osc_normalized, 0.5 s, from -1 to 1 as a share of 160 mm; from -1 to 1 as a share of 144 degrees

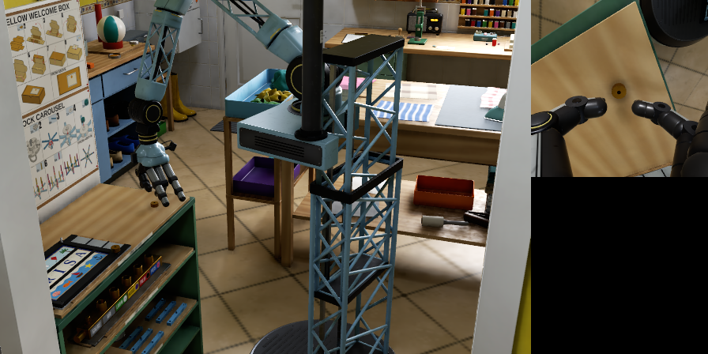R 514 255 61, -3 1 -100, -97 23 3, 32, tips 0 -29 158, 30 125 157, 0 27 160, -30 124 157. Base. Camera -979 1643 978, 55 -74 -40, -80 -59 -1

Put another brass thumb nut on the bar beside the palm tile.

[-0.010, 0.008, -0.242, 0.000, 0.000, 0.000, 0.59, 0.000, 0.000, 0.000, 0.000, 0.000, 0.000, 0.000, -0.009, 0.000, 0.000, 0.000, 0.000, 0.000, 0.000, 0.000]
